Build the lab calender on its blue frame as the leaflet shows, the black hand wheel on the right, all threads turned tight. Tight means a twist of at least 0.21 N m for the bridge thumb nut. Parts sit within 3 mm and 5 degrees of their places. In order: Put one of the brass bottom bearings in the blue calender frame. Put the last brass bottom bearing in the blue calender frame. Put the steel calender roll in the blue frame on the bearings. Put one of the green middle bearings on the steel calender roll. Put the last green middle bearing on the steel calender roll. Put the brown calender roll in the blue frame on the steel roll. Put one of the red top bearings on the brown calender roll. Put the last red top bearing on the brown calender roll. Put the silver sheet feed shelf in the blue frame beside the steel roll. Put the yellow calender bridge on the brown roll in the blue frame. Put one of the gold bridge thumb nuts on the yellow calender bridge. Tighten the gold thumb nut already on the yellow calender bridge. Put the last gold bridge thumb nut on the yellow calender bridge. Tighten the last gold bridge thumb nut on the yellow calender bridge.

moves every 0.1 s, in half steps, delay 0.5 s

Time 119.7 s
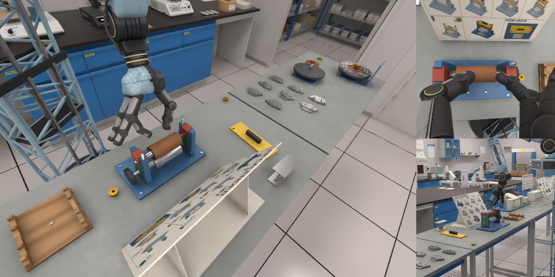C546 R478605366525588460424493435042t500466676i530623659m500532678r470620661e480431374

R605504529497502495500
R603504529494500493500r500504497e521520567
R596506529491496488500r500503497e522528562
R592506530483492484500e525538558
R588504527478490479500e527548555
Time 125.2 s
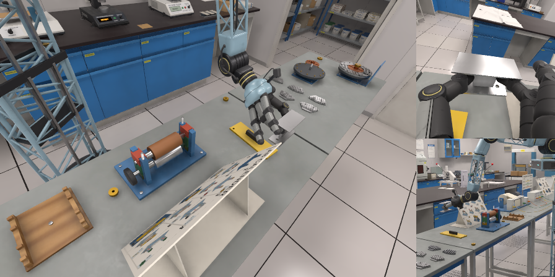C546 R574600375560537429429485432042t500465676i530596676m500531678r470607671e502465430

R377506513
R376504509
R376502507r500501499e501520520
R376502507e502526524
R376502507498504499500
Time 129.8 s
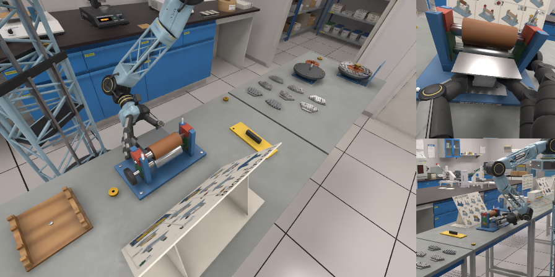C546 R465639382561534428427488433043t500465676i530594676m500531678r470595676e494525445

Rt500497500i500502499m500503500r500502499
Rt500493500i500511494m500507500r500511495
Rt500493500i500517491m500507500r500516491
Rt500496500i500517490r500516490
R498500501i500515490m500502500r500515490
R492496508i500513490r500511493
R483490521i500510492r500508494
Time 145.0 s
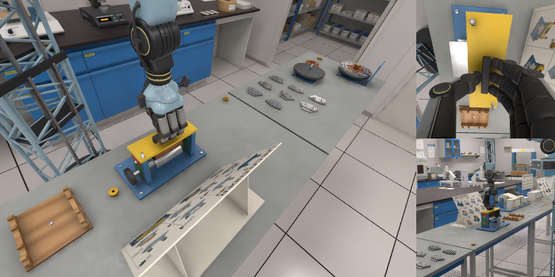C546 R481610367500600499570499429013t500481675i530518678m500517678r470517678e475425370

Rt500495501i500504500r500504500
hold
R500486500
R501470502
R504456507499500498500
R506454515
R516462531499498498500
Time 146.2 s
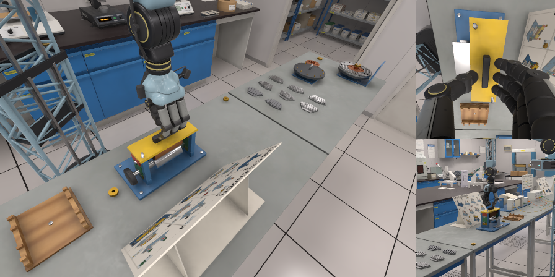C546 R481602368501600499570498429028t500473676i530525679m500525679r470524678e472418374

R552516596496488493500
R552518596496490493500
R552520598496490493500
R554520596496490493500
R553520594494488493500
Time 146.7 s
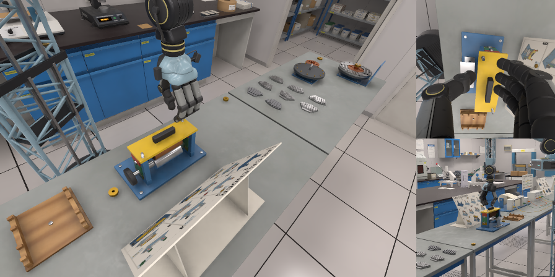C546 R491600386506600497574494433039t500468676i530530679m500530679r470530678e477415391

R552522596495488495500
R552524598495488495500
R553524594493486498500
R553526594494482500500
R552526596495476503500
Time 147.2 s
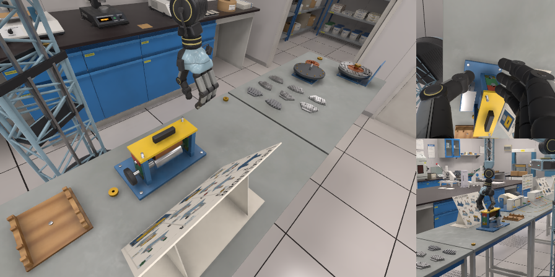C546 R505604410512599494580487441042t500466676i530532679m500532679r470532678e486420416

R551528594496470509500
R551530592497462513500
R552534590499456513500
R549538586504454514500
R548546583505456511500
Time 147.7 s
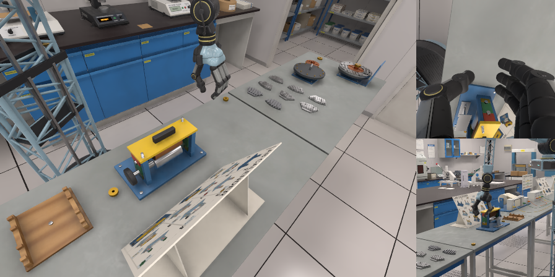C546 R519611434515598491586482452042t500466676i530532679m500532679r470532678e488429447

R547552577506460509500
R539558572506464507500
R536558561506470507500
R527552549505478505500
R521544534505484503500
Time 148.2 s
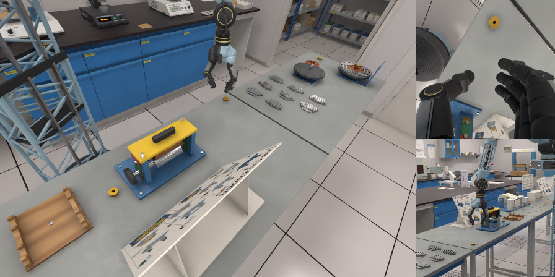C546 R531619458507600493598492484042t500466676i530532679m500532679r470532678e488441466

R512530522
R507520511502496499500
R505508505
R500504500
hold
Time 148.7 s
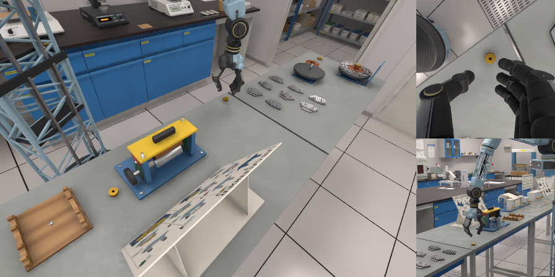C546 R541633475501600498599500513042t500466676i530532679m500532679r470532678e493459467

hold
R498512501t500502500i500497500m500498500r500499500
R498526501t500502499i500498499m500498499
R498538499t500506499i500496499m500496499r500497500
R500538500t500502500i500499500m500499500
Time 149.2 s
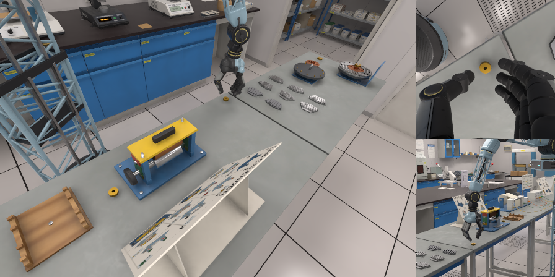C546 R543638479500600500598500518042t500466676i530532679m500532679r470532678e494465467

R496536499t500503500i500498500m500498500
R498528501t500501500r500498500
R500518500t500504500i500495500m500495500r500495500
R500512500t500505500i500492500m500492500r500492500
Ri500495500m500495500r500495500
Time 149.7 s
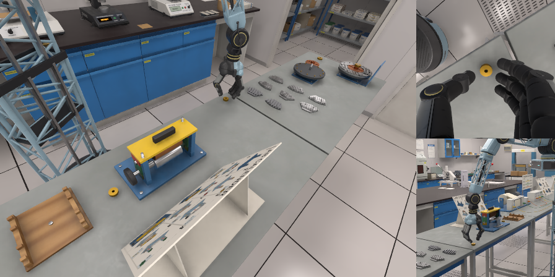C546 R543643479500600500598500518038t500468676i530529678m500530678r470531678e494469467

Rt500504500i500495500m500495500r500495500
Rt500501500i500499500m500499500r500499500
Rt500509497i500496498m500494498r500496498
Rt500518493i500492497m500490496r500491497
Rt500525490i500488496m500486495r500488496
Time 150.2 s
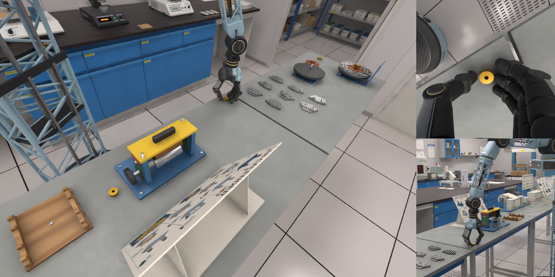C546 R543649479500600500598500518029t500472676i530525678m500525678r470525678e495475467

R499498498500498500500t500522491i500491497m500485495r500491497
R497486495500496500500i500493498m500480494r500494498
R493468487500494500500t500516493m500476492
R488448476500484500500t500513495i500498500m500474492r500498500
R480436464500470500500t500511496i500500501m500475492r500500501
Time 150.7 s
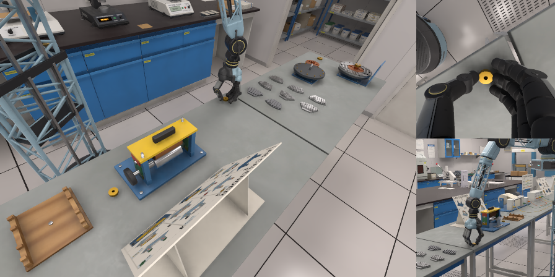C546 R543649479500600500598500518024t500476675i530518676m500523678r470518677e495475467

R473434451500452500500t500510497i500501501m500477493r500501501
R469436444500438500500t500509497i500502501m500481495r500502501
R469446444500426500500t500508497i500503501m500482495r500502501
R472456447498418501500t500507498i500503501m500483495r500503501
R475468459498416501500t500505498i500503501r500503501
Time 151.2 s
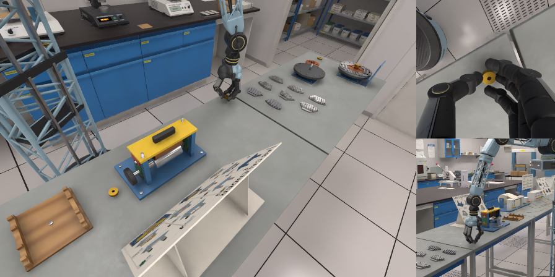C546 R541644476501600500597500523022t500483673i530507674m500529679r470508674e495469465

R481476468498416501500t500505499m500482495
R485484475498416501500i500502501r500502501
R489488480498414501500t500506498
R492492486498414501500m500485495
R492492484499416502500t500506497i500502500m500487496r500501500e504496460
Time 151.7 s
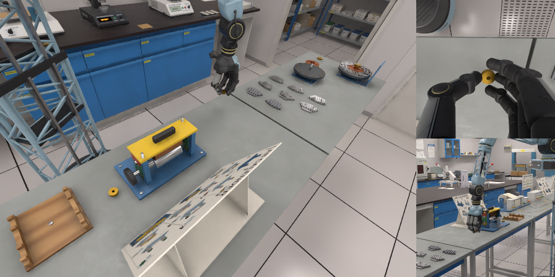C546 R534629463502600500569499572023t500481674i530510675m500528680r470510675e496451450

R489490480499416502500t500506498m500488496r500502500e502492458
R485486475500416500500m500486495e500488451
R478482462500416500500t500508497i500499500m500485495r500499500
R473474451500418500500t500510497m500485495
R465468435498426501500t500511496i500498500m500484495
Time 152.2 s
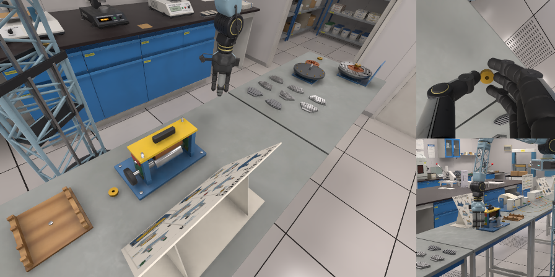C546 R530625457502600500500500600024t500478676i530512676m500525679r470513676e496446439

R458464424498434501500r500498500
R451460414501444502500
R447458408501452502500t500509497m500485495
R446458404500462500500m500486496r500501500
R447458408498468501500t500508498i500501500
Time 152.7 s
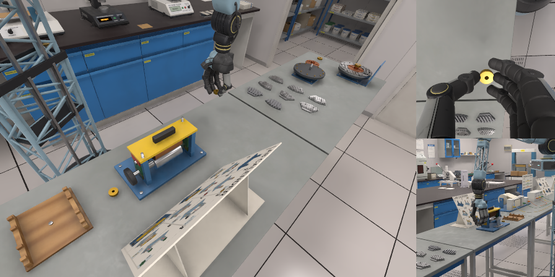C546 R526621449501600500432500573024t500478676i530513676m500525679r470513676e496442425

R448460410499472502500
R447462408499476502500t500507498m500485495
R447464406501478502500r500501500
R449466414500480500500t500507498m500486496
R455474423500484500500
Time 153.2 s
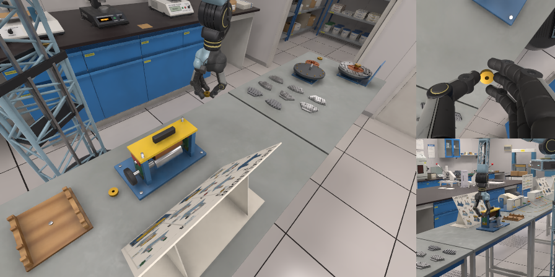C546 R514610428501600501405501532023t500478675i530512676m500525679r470512676e490429408

R460482432499488502500
R467496444499494502500t500507498
R477506458500496500500
R486516477500498500500
R493520489t500507498i500501501m500487496
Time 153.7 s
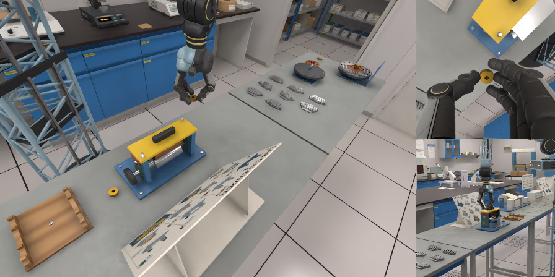C546 R500601405500600500401500510024t500478676i530513676m500525679r470513676e479418390

R497518495t500506498
R499514496498500501500
Rm500488496r500501500
hold
Rm500487496
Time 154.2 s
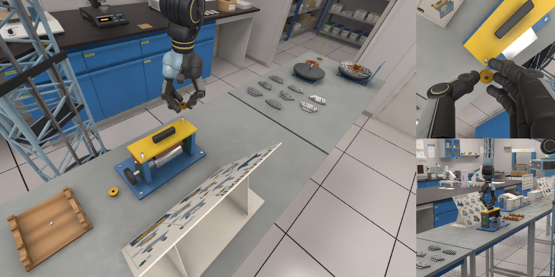C546 R493600392500600500400500504024t500477676i530513676m500524679r470514676e476417383

R500500500
hold
hold
R501500496
R502500491
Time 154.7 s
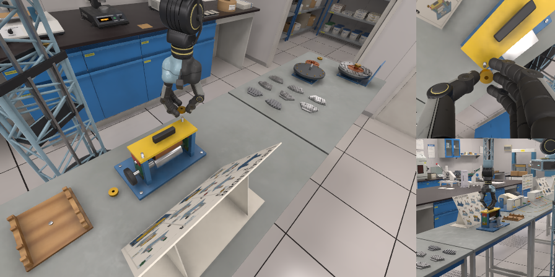C546 R492603391500600500400500504024t500477676i530514677m500524679r470514676e479419388

R501502489
R502502491
R502504491
R502504491
R500506494
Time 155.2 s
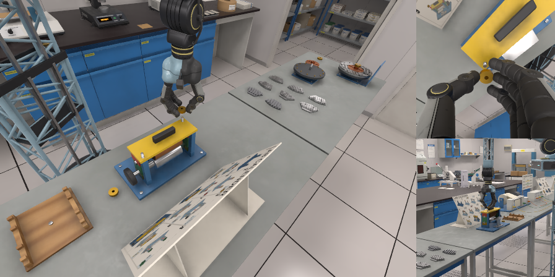C546 R493603391500600500400500504024t500477676i530514677m500524679r470515676e479419388

R501508496
R500510500
R500510500
R500510500
R500510500
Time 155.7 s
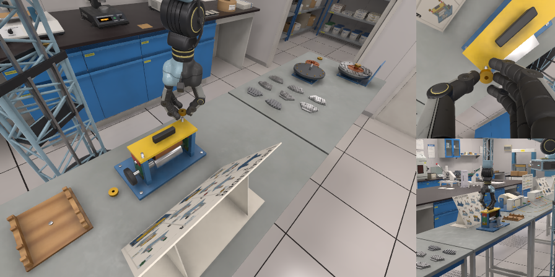C546 R493604389500600500400500504024t500477676i530514677m500524679r470515676e478420384

R500510500
R502510501
R500512500
R500512500
R501510502
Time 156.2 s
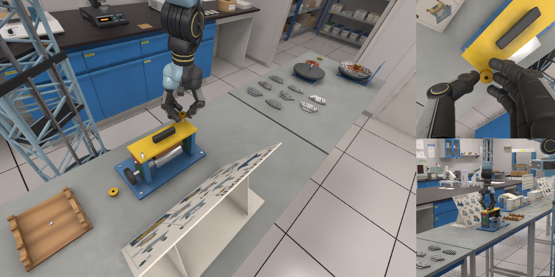C546 R493607388500600500400500504024t500477676i530514677m500524679r470515676e480422386

R500500500
Rt500508497
hold
R501500502
hold
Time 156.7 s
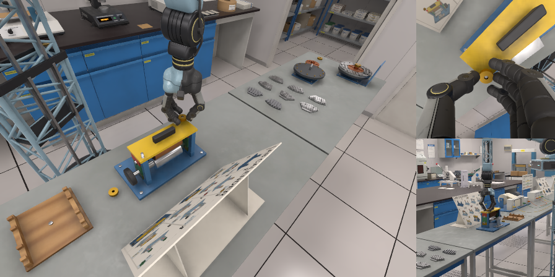C546 R493610388500600500400500504024t500477676i530514677m500524679r470515676e484425392

hold
R501500502500506500500m500487496r500499500
R501500502502544499500t500510497i500499499m500486496
R500500500501584498500
R498500499501608498500r500499500
